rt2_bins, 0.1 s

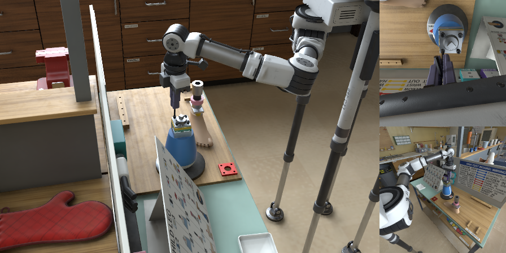R 754 171 1062, 0 -1 -100, -22 98 -1, 4. Base. Camera 989 1281 1865, -20 -76 -62, -97 23 3

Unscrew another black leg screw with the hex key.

0 128 128 128 128 129 172 254 128 128 128
